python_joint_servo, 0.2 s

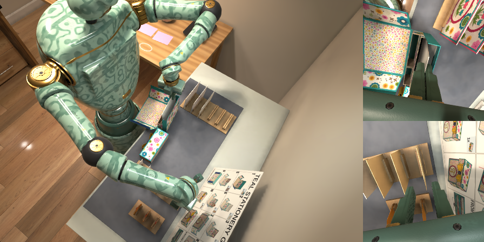R joints 94 21 -99 39 -114 101 76, 638 -269 960, -3 1 -100, 100 0 -3, 28. L joints 108 29 -108 127 114 -91 45, 356 95 985, 7 3 -100, 98 18 7, 0. Torso joints 342. Base. Camera 667 -402 1875, -20 41 -89, 83 55 7
right.servo_j([1.646, 0.369, -1.726, 0.677, -1.992, 1.762, 1.323])
right.gripper.move(0.028)
left.servo_j([1.890, 0.503, -1.883, 2.218, 1.992, -1.587, 0.782])
left.gripper.move(0.000)
torso.move(0.342)
base.move(0.000, 0.000, 0.000)

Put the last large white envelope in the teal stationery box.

right.servo_j([1.646, 0.369, -1.726, 0.675, -1.992, 1.762, 1.322])
left.servo_j([1.822, 0.512, -1.907, 2.222, 1.884, -1.555, 0.789])
